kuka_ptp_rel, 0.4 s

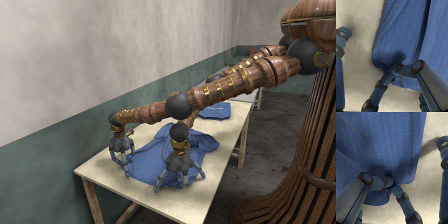R joints -24 66 -93 60 70 -76 -48, 503 359 816, 0 0 -100, -70 71 0, 0, tips 0 -10 175, 123 0 174, 0 9 173, -124 0 172. L joints 27 70 -94 39 79 -72 60, 863 333 816, 0 0 -100, -71 -71 0, 0, tips 0 10 174, 116 0 176, 0 -9 174, -117 0 177. Torso joints 422. Base. Camera 219 1002 1492, 42 -82 -39, -90 -43 -6

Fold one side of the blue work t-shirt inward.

R: PTP_REL {A1 0.15, A2 0.04, A3 -0.01, A4 0.36, A5 -0.05, A6 -0.13, A7 0.19}
R: GRIP(0.4)
R: SET_index({index_x -2.6, index_y 0.0, index_z 0.7})
R: SET_ring({ring_x 6.4, ring_y 0.0, ring_z 3.8})
L: PTP_REL {A1 0.16, A2 0.08, A3 0.02, A4 0.28, A5 -0.05, A6 -0.12, A7 0.11}
